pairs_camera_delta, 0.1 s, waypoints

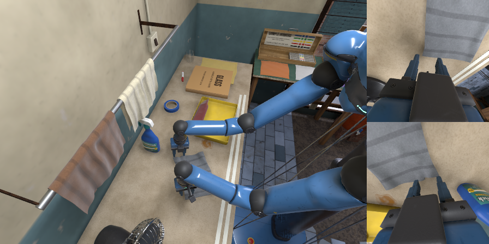R -25 177 1096, -5 67 74, -99 8 -14, 44. L 17 340 952, 8 65 76, 98 -17 5, 44. Base. Camera 1845, -1 -66 -75

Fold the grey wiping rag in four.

R: position x=+9 y=-2 z=-7 rotation rx=-0.6 ry=+3.9 rz=+4.9 | L: position x=-5 y=-10 z=-2 rotation rx=+0.6 ry=+2.7 rz=+6.2 | base forward=+0 left=+0 turn_left=+0.0
